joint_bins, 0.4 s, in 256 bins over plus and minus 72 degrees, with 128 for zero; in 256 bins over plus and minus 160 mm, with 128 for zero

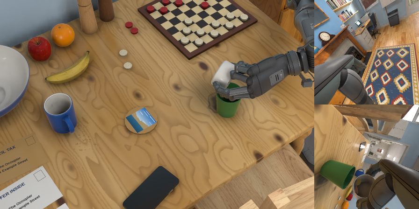R joints -8 14 117 -55 -84 -10, 393 -580 895, -35 -87 -34, 93 -36 -3, 67, tips 19 11 148, 29 96 149, 8 97 149, -12 51 67, -26 49 61. L joints 38 16 101 13 -101 13, 729 266 1028, 0 0 -100, -100 0 0, 114, tips 18 13 147, 25 -124 148, 5 -124 149, -15 -125 145, -33 -123 122. Torso joints 811. Camera 1193 -583 1816, -59 -14 -80, -20 98 -3

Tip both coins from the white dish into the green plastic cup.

128 120 117 104 138 130 117 128 128 128 128 128 128 128 128 128 128 128 128 128 128 128 128 128 128 128 128 128 255 128 128 128 128 128 128 128 128 128 128 128 128 128 128 128 128
